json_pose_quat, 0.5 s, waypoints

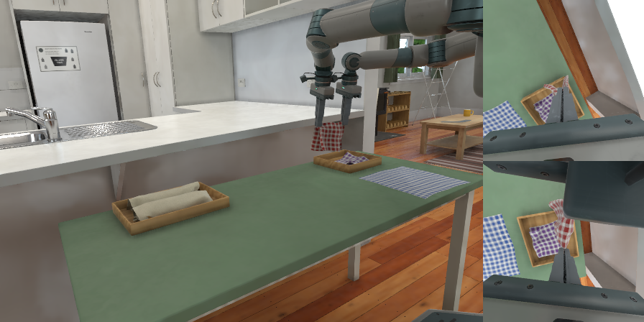R 727 -152 190, 14 -4 -99, 94 -32 15, 2. L 772 -37 192, 16 -4 -99, 94 -31 16, 2. Base. Camera -260 1013 413, 82 -51 -25, -54 -84 -5
{"right": {"position": [0.727, -0.152, 0.190], "rotation": [0.058, 0.810, 0.582, 0.047], "gripper": 0.002}, "left": {"position": [0.772, -0.037, 0.192], "rotation": [0.061, 0.809, 0.583, 0.053], "gripper": 0.002}, "base": [0.000, 0.000, 0.000]}

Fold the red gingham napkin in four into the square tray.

{"right": {"position": [0.771, -0.193, 0.185], "rotation": [0.090, 0.741, 0.660, 0.080]}, "left": {"position": [0.788, -0.070, 0.187], "rotation": [0.093, 0.738, 0.663, 0.086]}}
